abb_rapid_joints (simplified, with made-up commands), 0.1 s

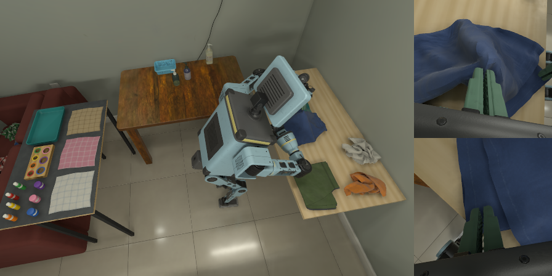R joints 93 5 -90 112 -133 81 50, 369 122 830, 25 35 -90, 82 -57 1, 4. L joints 102 48 -63 88 -69 81 -52, 561 200 993, 0 -64 -77, -100 -1 0, 3. Torso joints 400. Base. Camera -223 -747 2207, 4 55 -83, 99 -13 -4
T_ROB_R: MoveAbsJ [92.9,5.4,-89.9,111.7,-133.1,80.6,49.8], v10, fine, tool0;
T_ROB_R: g_MoveTo 4.3;
T_ROB_L: MoveAbsJ [102.1,48.3,-63.3,87.8,-69.3,80.5,-52.4], v10, fine, tool0;
T_ROB_L: g_MoveTo 2.9;
Set_torso [399.8];
Set_base [0.0,0.0,0.0];

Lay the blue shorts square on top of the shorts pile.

T_ROB_R: MoveAbsJ [92.7,5.4,-90.1,111.6,-133.5,80.5,50.0], v10, fine, tool0;
T_ROB_R: g_MoveTo 7.1;
T_ROB_L: MoveAbsJ [102.1,48.3,-63.2,87.8,-69.3,80.6,-52.4], v10, fine, tool0;
T_ROB_L: g_MoveTo 1.6;
